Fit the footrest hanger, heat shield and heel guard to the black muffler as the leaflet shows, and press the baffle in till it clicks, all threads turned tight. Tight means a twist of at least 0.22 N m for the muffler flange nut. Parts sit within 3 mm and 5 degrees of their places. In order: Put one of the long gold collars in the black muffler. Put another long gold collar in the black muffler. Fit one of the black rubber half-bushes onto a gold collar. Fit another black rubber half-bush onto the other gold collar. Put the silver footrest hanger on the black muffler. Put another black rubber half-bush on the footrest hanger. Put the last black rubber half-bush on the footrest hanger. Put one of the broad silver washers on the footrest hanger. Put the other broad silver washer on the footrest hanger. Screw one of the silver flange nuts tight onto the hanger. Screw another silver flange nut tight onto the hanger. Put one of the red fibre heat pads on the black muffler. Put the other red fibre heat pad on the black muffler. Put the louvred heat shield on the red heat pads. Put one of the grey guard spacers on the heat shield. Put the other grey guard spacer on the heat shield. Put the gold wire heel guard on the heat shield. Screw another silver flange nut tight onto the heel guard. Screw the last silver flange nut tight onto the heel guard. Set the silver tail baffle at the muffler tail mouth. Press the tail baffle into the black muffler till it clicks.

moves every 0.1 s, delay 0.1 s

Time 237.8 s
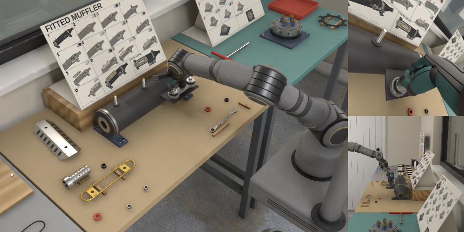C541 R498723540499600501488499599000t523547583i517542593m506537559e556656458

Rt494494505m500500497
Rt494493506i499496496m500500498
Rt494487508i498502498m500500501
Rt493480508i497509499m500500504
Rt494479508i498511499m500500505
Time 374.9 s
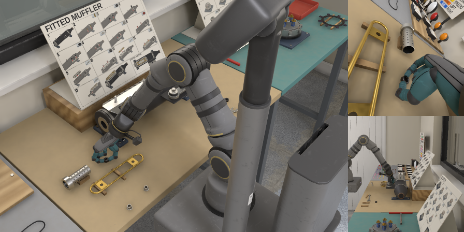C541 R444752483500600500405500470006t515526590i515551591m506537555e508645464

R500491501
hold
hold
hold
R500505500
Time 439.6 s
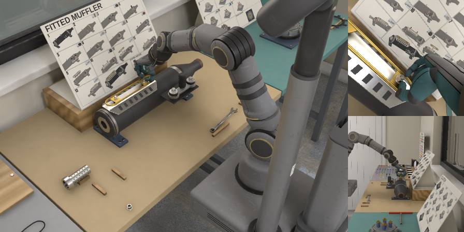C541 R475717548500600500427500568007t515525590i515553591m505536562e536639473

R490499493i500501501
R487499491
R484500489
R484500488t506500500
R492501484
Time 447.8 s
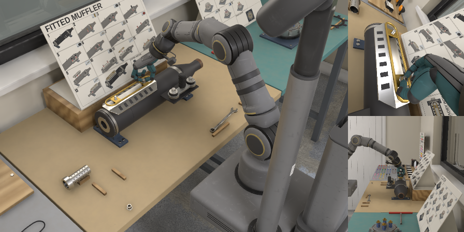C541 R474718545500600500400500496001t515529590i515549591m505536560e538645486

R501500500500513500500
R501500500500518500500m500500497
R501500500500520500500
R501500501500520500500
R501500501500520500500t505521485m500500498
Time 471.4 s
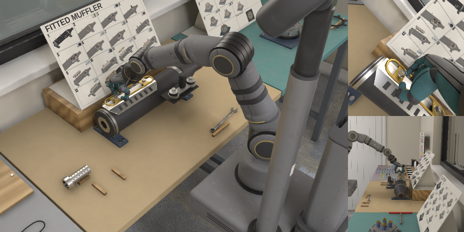C541 R456717522500600500427500568008t515525591i515555592m506537562e535638464

R484500509i500499500
R486500500i500500499
R488500492i500501500
R488500490
R486500489
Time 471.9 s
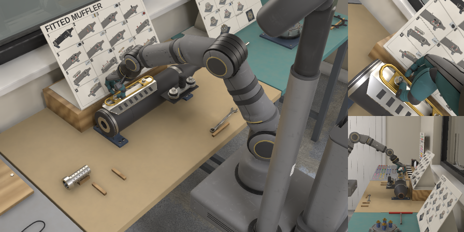C541 R452717524500600500427500568008t513525590i515554591m506537562e531640465

R486501487t505501500
R493501483t508501500
R502501480t513502499
R506502487t514503499
R512501502t504502499
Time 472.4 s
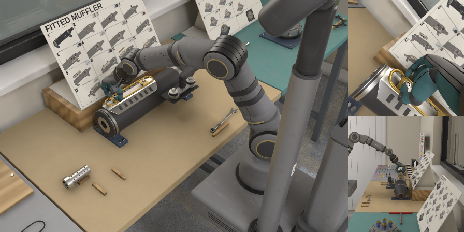C541 R449717519500600500426500568009t513524591i515554592m506537562e530640463

R514499509t499500500
R515499510t497499500
R516500511i500499500
R516501512
R504502514i500496499
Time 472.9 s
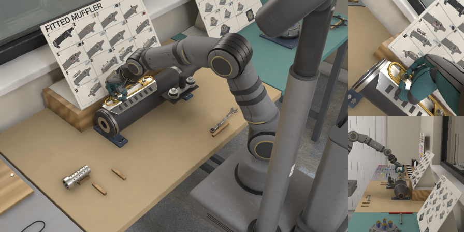C541 R454717521500600500426500568010t515525590i515557592m505537562e534638463

R490500515
R484500509
R487499500
R489499492
R488499490i500501500
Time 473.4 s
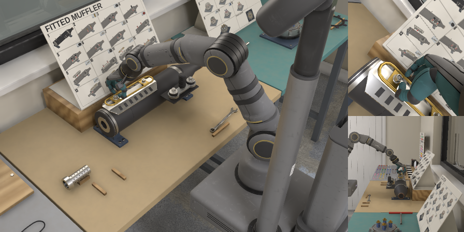C541 R452717525500600500427501568008t515525590i515553591m506537562e531640466

R486500489
R486500487t505502500
R493501483t508502500
R501501480t512502500
R506501486t515503499
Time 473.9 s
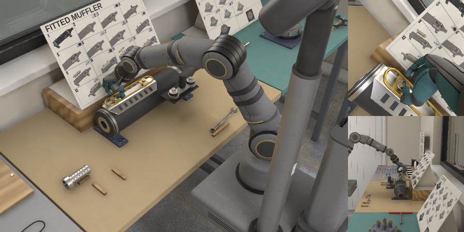C541 R450717522500600500427500568010t504524591i515554591m506537562e530640464

R512500501t506502499
R514499509t499500500
R515500510
R516500511
R516500511i500496500
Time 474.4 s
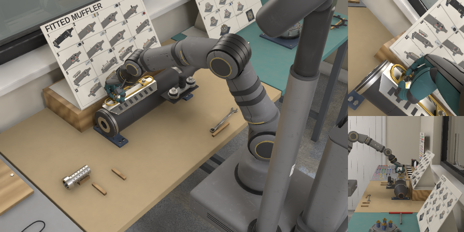C541 R453717520500600500426500568009t516526591i515557592m505537562e533638463

R504501514
R490500516i500498500
R484500509
R486500500
R488500491i500501500
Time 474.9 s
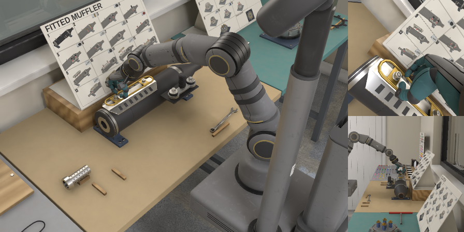C541 R454717525500600500427501568007t515525591i515553592m506537562e532639466

R488500490
R486500489t502500500
R486500487t505501500
R493500483t508501500
R502501480t511502499
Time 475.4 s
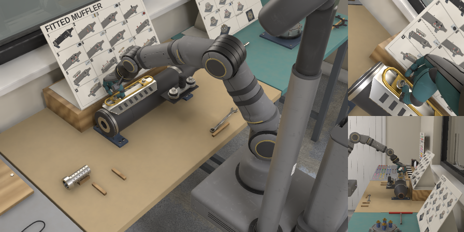C541 R450717523500600500427500568009t505524591i515554592m506537562e529641465

R506501485t513502499
R511501501t507502499
R514499509t501500500
R515500510t499500500
R516500510t498500500
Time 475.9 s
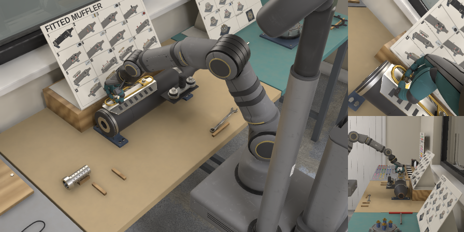C541 R452717519500600500426500568008t517525590i515555592m506537562e532639463

R515500510
R502500505i500496499
R487500500
R484500498i500499500
hold
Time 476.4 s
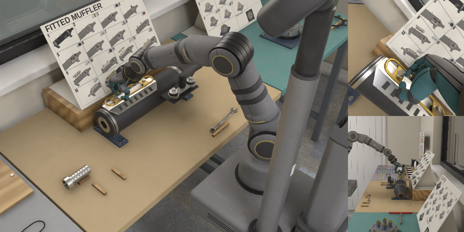C541 R454717522500600500427500568008t515525590i515554591m506537562e533638464

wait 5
R500500501
hold
hold
R503500509
R505500515
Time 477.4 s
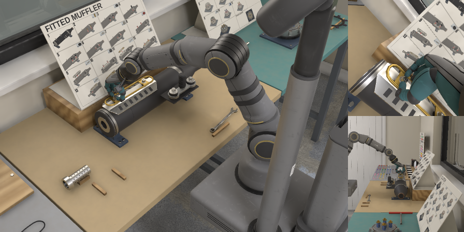C541 R452717521500600500427500568007t515526590i515553592m506537562e532639464

R502500511
R496500500i500501500
R490500493
R487500491
R484500490t503500500e490505492
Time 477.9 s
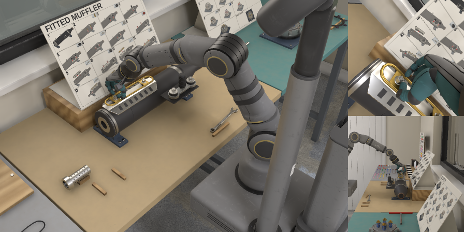C541 R452717524500600500427500568008t512525590i515554591m506537562e531640465

R484500487
R492501483t509501499
R500502481t511502499
R507501490t512504498
R513500503t503501500
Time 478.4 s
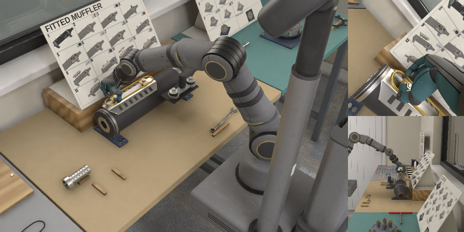C541 R449717519500600500426500568009t514524591i515554592m506537562e530640462

R514499509t499500500
R514500510
R516500510
R516500511i500497499
R504500514i500496499
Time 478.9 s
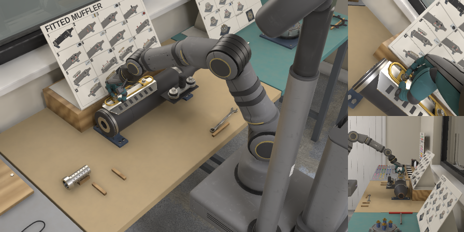C541 R454717521500600500426500568009t515525590i515557592m506537562e533638463

R490500515
R485500510
R486500499
R488499492i500501500
R488500490
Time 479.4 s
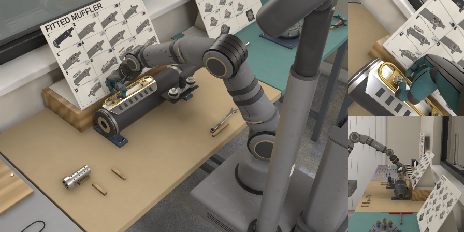C541 R452717525500600500427501568008t515525590i515553591m506537562e530640465

R486500488
R485500486t506501500
R492501483
R501501480t511502500
R506501486t514503499
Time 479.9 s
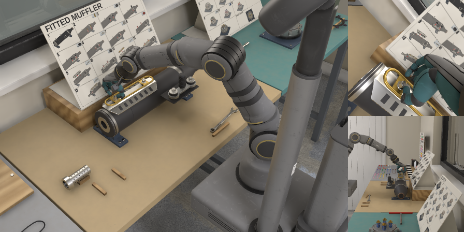C541 R450717522500600500427500568009t503524591i515554591m506537562e529641463

R512500501t507502499
R514500509
R514500510t499499500
R515500510t497499500
R516500511
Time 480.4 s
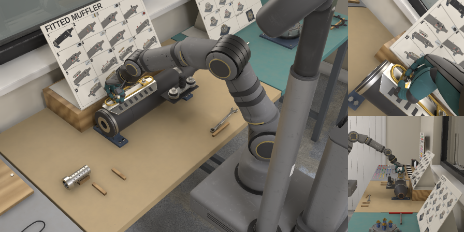C541 R453717520500600500426500568009t518526590i515557592m505537562e532638462

R504500514i500496499
R491499515i500497500
R485500510i500499500
R486500500
R488500492
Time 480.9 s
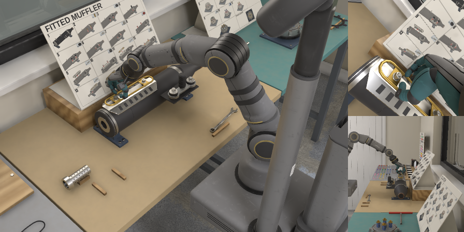C541 R453717525500600500427501568008t515525590i515553591m506537562e531640465

R488500489
R486500488
R485500486t506501500
R493501483
R501501480t512502500
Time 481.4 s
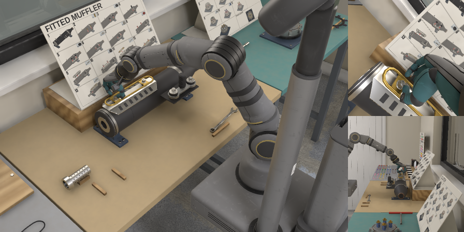C541 R450717523500600500427500568009t504524590i515553591m506537562e529641464

R506501485t515502499
R510500500t510502499
R514499509t502500500
R515500510t498499500
R516500511
